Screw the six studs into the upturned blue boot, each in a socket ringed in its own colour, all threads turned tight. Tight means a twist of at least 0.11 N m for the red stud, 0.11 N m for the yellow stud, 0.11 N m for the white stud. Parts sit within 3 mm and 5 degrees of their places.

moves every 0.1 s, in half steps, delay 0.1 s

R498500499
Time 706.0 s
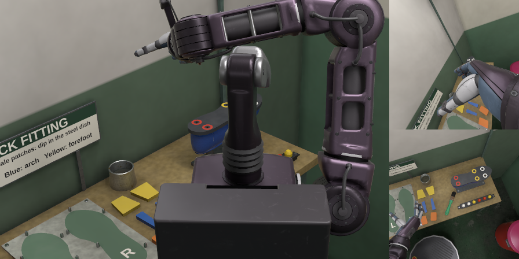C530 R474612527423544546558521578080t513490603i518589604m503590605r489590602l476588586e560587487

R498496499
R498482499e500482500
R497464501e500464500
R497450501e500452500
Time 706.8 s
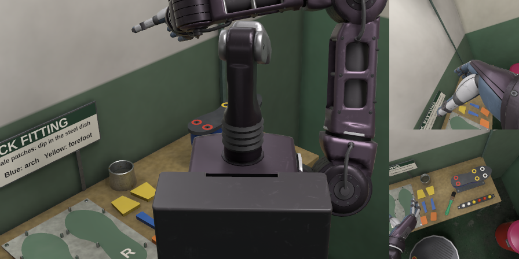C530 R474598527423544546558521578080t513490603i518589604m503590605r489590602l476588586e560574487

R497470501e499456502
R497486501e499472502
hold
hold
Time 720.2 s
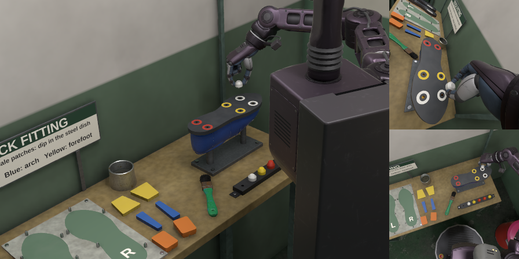C530 R521686638500600500401500484008t513525604i513555605m505538553r492534548l482534543e596638604

R500506504
hold
hold
hold
R501504498500484500500
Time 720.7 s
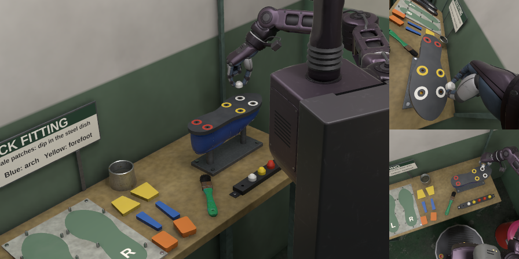C530 R521687639500600500401500483008t513525604i513555605m505538553r492534548l482534543e595638604

R503512499500468500500
R503522499500458500500
R499524497500460500500
R499522497500464500500
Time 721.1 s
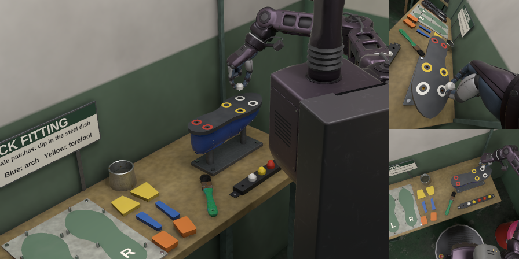C530 R521690639500600500407500462008t513525604i513555605m505538553r492534548l482534543e588643605

R499520497500472500500
R499514497501482498500
R499512497
R499506497t500512497r500501499l500501499
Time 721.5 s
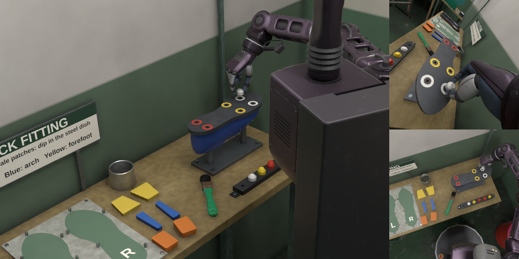C530 R521694639500600500415500448008t513525604i513555605m505538553r492534548l482534543e583645604

R499506497
R499504497
R499504497
R499504497
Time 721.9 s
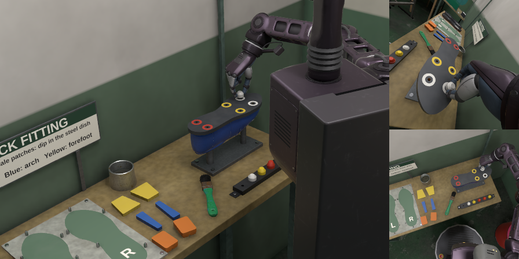C530 R521695639501600500415501447008t512525604i513555605m505538553r492535547l482535542e582646604

R499504497
hold
hold
R497502496500514500500
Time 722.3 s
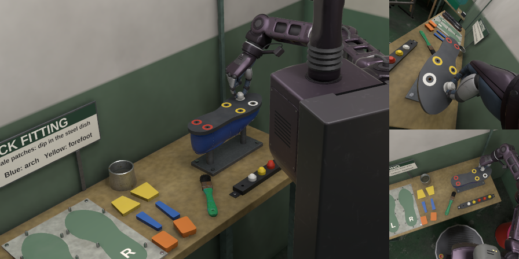C530 R522696639500600500415501447008t512525604i513555605m505538553r492535547l482535542e582646604

R497502496500530500500t501511497i502489497r500501500e538494503
R499502497500556500500
R498502499500576500500
R499500497502588501500t502511497i501490497e574468499
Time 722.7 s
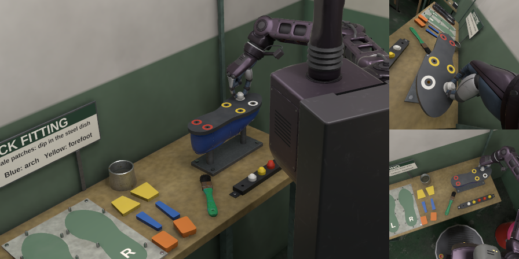C530 R521696639501600500406501465008t512525604i513554605m505538553r492536547l482535542e589645604

R499502497502590501500
R499502497501586503500e531436495
R497502496499580502500
R499502497499576502500e495450497
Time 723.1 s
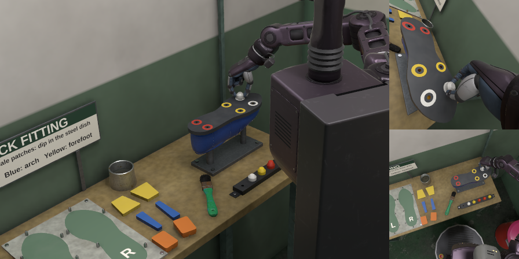C530 R521696639501600501405500530008t512525604i513554605m505538553r492536547l482535542e600632604

R499502497500578500500e491480500
R498502499500586500500
R498502499500598500500
R496500498502608501500e445500504
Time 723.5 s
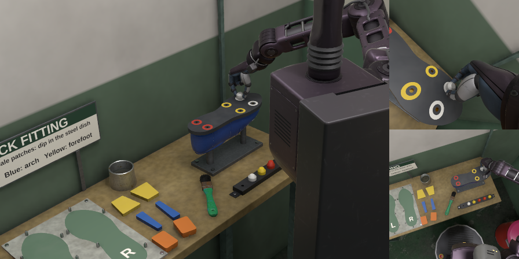C530 R521696639501600500429501571008t512525604i513555605m505538553r492536547l482535542e599629603

R496500498502612501500e426494501
R498502499501616498500e401476493
R498502499501614498500e384460483
R498500499501610498500e386472477
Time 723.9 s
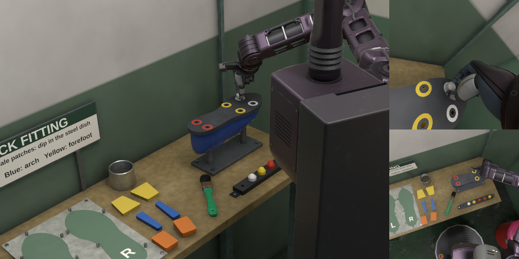C530 R521696639499600500496500600008t511525604i513555605m505538553r492536547l482535542e585628604

R499500497501602498500t503508498i501493498e398482472
R499500497500578500500t501503499i500497499e420494476
R499500497501550498500t500499500i500501500e445494480
R499500497498516499500t500497500i500503500
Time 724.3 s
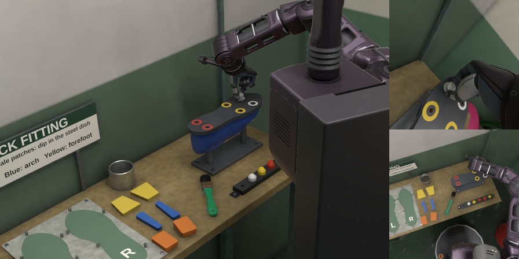C530 R521696639500600501559500581009t512524604i513555605m505538553r492536547l482535542e566623599

R499500497498484499500t500496500i500504500
R499500497500448500500e533476505
R501500498500420500500t501497500m500499503r500499502l500499502
R500498496500402500500t501498500m500500505r500497503e588494521
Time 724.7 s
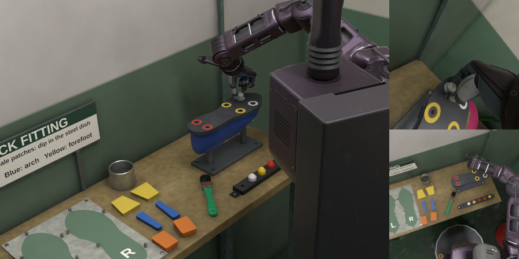C530 R521697639500600500554500584015t511521604i513559605m505538553r492536547l482535542e565621598

R500498496500392500500t501498500i500501500m500500505r500498505l501498505e611524528
R501498498500390500500m500500505r500499503l500499503e614532523
R501500498500388500500i500501501m500499504r500500502
R499498497500390500500m500499504r500500502l500500501
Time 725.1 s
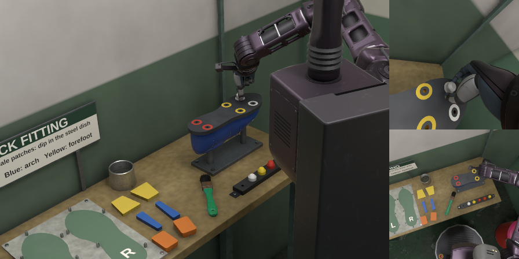C530 R521697639501600500486500599017t512518604i513560605m505537558r492534552l482533547e584622602

R497500496500398500500e562522502
R498498499499408502500r500500503l501500503
R500500500499420502500r500500502l501499502
R499498502502424501500l500500501
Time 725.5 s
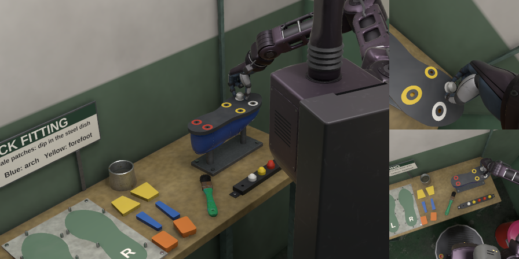C530 R521697638501600500420501560018t512518604i513561606m505536562r492534554l482533549e598627603

R498498499502426501500l500500501
R499500497500420500500
R499500497500414500500
R499500497500408500500
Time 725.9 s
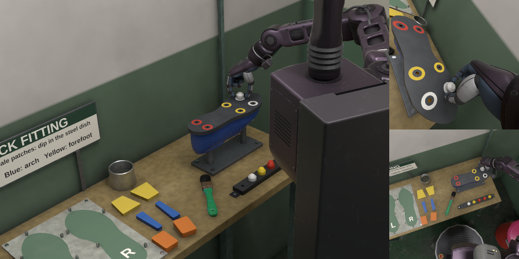C530 R521697639501600500401501512018t512518604i513561606m505536562r492534555l482533550e598639604

R497500496500408500500i500498500e428532502
R498498495500422500500t501504501i500494500
R497498496502444501500i500494500
R499498497t500505500i500494500
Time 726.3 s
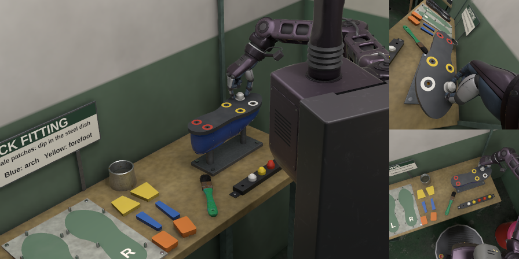C530 R521697639500600500408500461016t512519604i513558606m505536562r492534555l482533550e588644604

R499500497500506500500t500506500i500496500
R501498498501540498500t500503499i500497499
R501498498501570498500t501507498i501493498m500500499r500500499l500500499e572474502
R501498498503586499500t502511497i502488496m500500497r500500497l500500498
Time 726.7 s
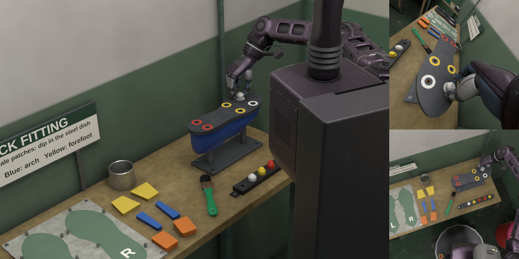C530 R521697639500600500408500460010t512523605i513554606m505536562r492534555l482533550e588644604

R499498497502590501500t502511497i502487496l501500498e558444495
R499498497501586503500t502512497i502486496m500500497l501500498
R499498497499582502500m500500497r500500498l501500498
R500498496500574500500r500500498l500500498
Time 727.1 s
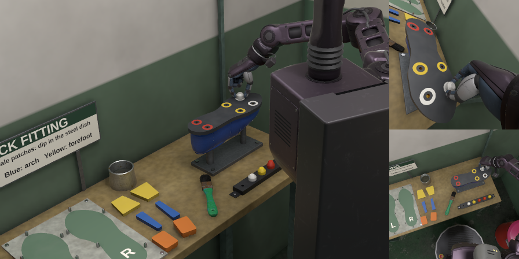C530 R521697639501600501402501518008t512524604i513553605m506536559r492534552l483533548e599634604

R500498496500570500500m500500497r500500498l500500498e481444493
R498500495500570500500e492488498
R500500496499582502500m500500497r500500498l500500498e496522504
R499498497499598502500
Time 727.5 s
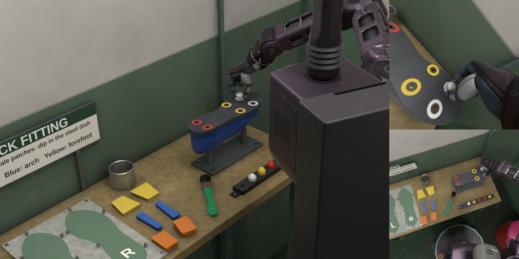C530 R521697639501600500426500567008t511524604i513553606m506537556r492533550l482533545e596625603

R499498497500610500500
R497498496501614498500t503511497m500501499r499501499l500501499e422496499
R497500496501616498500e403486492
R497500496501614498500e386474482
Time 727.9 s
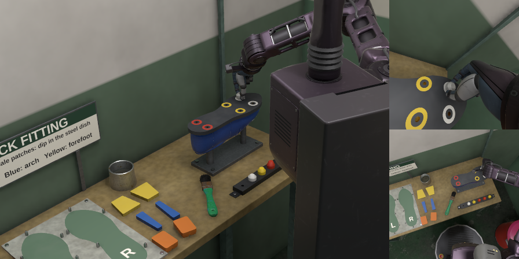C530 R521697639500600500490500600009t512524604i513553606m506537553r492534548l482534544e583625603

R497498496501608498500e393482476
R497498496501598498500t502508498i501491497r500501499e403494474
R497498496500574500500t501503499i500498499r500501500e428500478
R497498496500548500500t500499500i500502500r500499500e449498481
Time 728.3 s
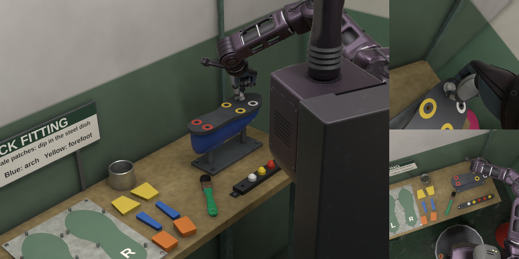C530 R521697639500600501557499582009t511523604i513553606m506537553r491535548l482534544e565623599

R497498496500524500500t501497500i500504500r500499500
Rt501495500i500506500r500500501
R500500496498502499500t502494500i500506500m500499504r500500502l500500502
Rt501497500m500499506r500501504l500499503
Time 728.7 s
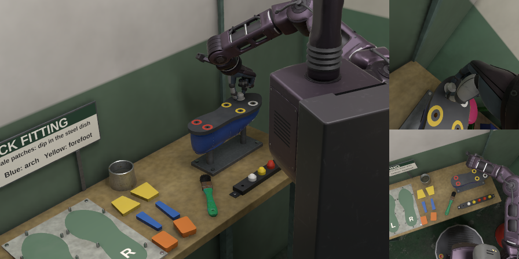C530 R521697639500600501568499573016t512519604i513559606m506537553r492534548l482534544e561623597

R500498496m500499506r500500504l501498503
R498498495500492500500t500501500m500500505r500500502l500499504
R497498496500480500500r500500502l500500503
R499500497500454500500i500499500r500500502
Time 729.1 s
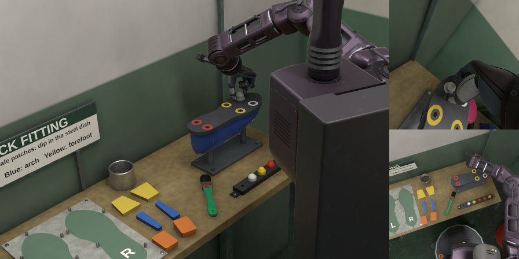C530 R521696639500600500566500575019t513517604i513561606m506536561r492534552l482532548e563622598

R501500498500428500500
R502500496500406500500r500500502l501500501e580486519
R500500496498396499500e604510525
R499498497500388500500m500500501e617530525
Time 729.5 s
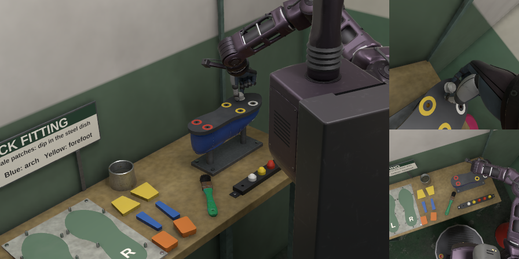C530 R521697639500600500520500598018t513518604i513561606m506536562r492534555l482533550e577620601

R500498500500388500500
R501500498500390500500
R499500497499396502500e568522502
R499500497499404502500
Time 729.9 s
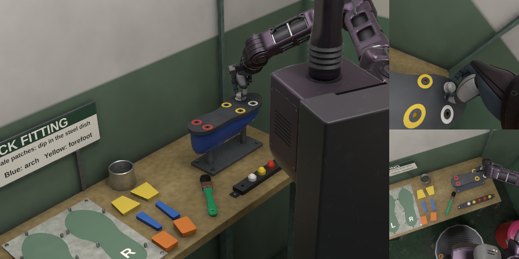C530 R521697639501600500454500589018t513518604i513561606m506536562r492534555l482533550e591623603

R500500500499418502500
R498500499500424500500
R496498498501424498500
R498498499500422500500i499500499
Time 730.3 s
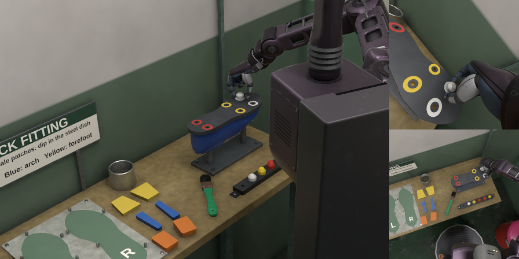C530 R521697639500600500412500548018t513518604i513561606m506536562r492534555l482533550e599628603

R499500497500416500500
R499500497500410500500
R497500496502408501500i500501500
R498498495501416503500t500505500i501492501e425522503
